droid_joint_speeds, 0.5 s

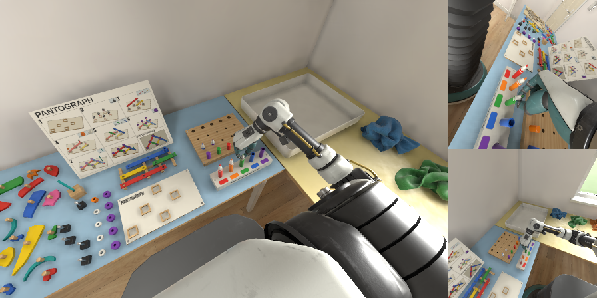R joints 1 47 114 82 -87 -57, 362 -294 114, -1 1 -100, 19 98 1, 1, tips 15 36 125, 16 58 126, 6 45 63, -10 43 56, -22 42 51. Torso joints 361. Base. Head -29 54. Camera 67 -40 702, 50 -28 -82, -48 -88 1

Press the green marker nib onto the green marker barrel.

[-0.02, -0.05, -0.06, -0.03, 0.00, -0.06, 1.00, 0.000, 0.000, 0.000, 0.000, 0.000, 0.000, 0.000, 0.000, 0.000, 0.000, 0.000, 0.000, 0.000, 0.000, 0.000, -0.001, 0.000, 0.000, 0.000, 0.00, 0.00]
